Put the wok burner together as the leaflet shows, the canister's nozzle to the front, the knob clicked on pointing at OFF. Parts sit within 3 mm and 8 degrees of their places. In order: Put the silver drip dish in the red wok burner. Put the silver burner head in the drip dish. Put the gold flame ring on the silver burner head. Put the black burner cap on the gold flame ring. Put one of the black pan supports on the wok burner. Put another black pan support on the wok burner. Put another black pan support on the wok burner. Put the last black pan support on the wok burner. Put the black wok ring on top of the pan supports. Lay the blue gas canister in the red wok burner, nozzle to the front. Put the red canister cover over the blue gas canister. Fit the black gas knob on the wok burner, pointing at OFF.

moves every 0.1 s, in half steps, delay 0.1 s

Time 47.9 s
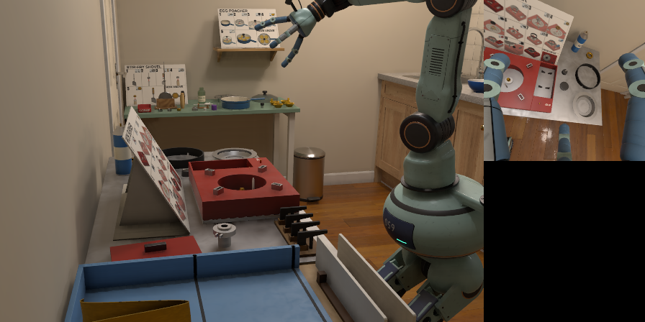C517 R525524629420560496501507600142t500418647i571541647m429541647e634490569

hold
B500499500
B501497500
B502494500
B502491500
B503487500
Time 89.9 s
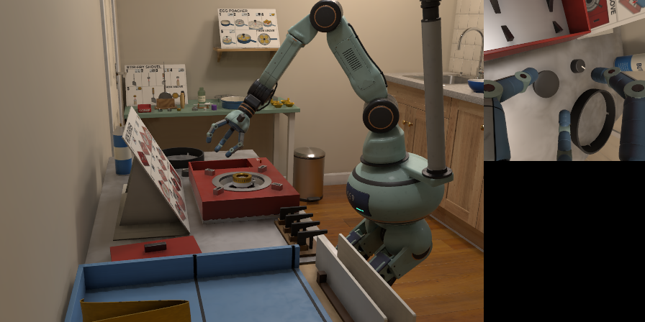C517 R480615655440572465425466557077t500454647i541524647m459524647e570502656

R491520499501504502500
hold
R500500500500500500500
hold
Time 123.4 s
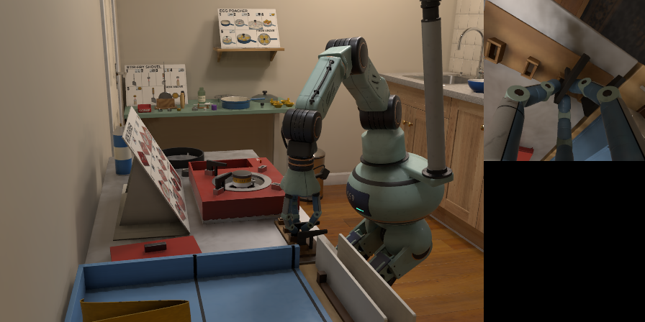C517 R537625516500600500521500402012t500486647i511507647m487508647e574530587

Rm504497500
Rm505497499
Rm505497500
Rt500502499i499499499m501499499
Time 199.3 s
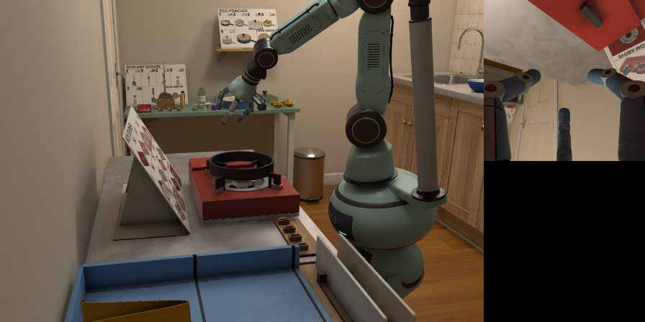C517 R488580637451580534416466458069t500457647i537521647m463521647e592488595

R468490511503498516500
R485494505
hold
hold
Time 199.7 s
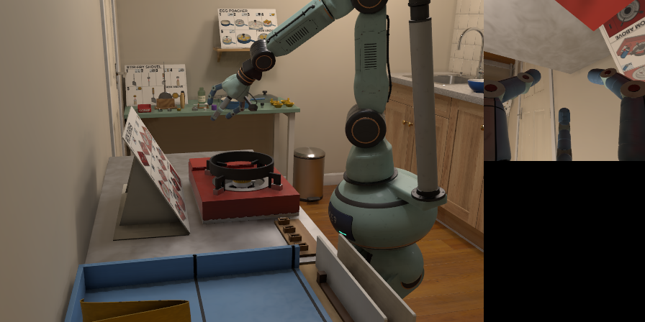C517 R481578639443575535420459457069t500457647i537521647m463521647e589488595

hold
hold
hold
hold
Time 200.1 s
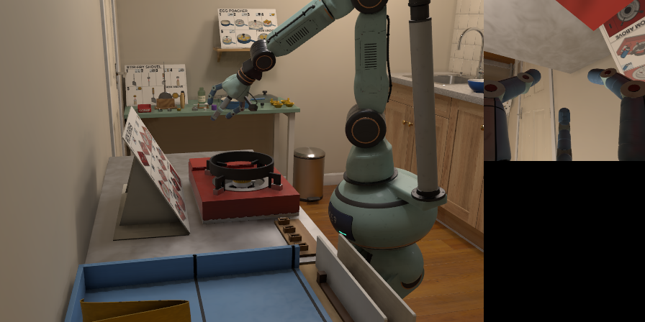C517 R481578639443574535420459456069t500457647i537521647m463521647e589488595

hold
hold
hold
hold
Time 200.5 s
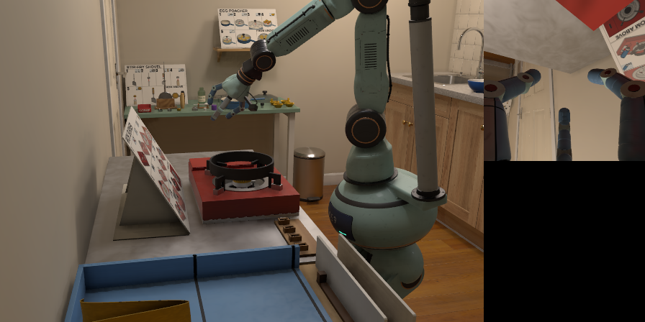C517 R481578639443574535420459456069t500457647i537521647m463521647e589488595

done
